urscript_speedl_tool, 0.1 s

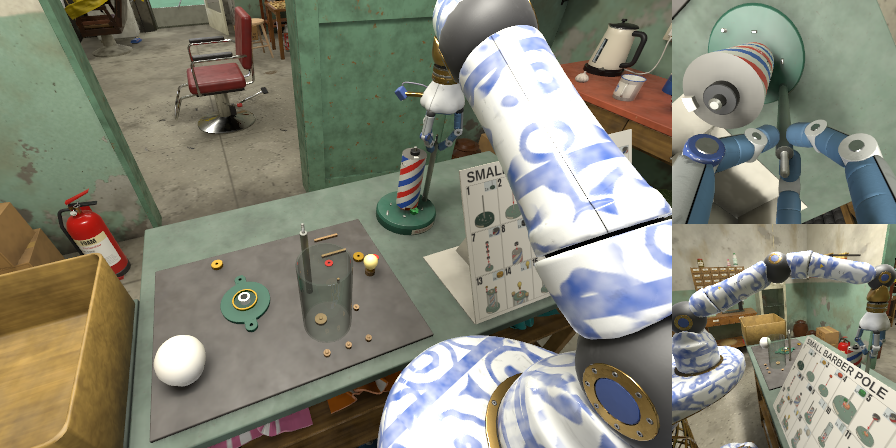R 227 393 722, 2 100 1, 72 -2 69, 12, tips 0 -13 146, 12 4 146, -11 12 147. Base. Camera 589, -1 66 75, 100 1 0

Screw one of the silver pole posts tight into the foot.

speedl(in_tool([-0.005, 0.000, -0.010, 0.00, 0.00, 0.00]), a=5)
rq_move(223)
set_thumb([0.000, -0.034, 0.000])
set_index([0.025, 0.023, 0.000])
set_middle([-0.026, 0.008, 0.000])
set_base([0.000, 0.000, 0.00])
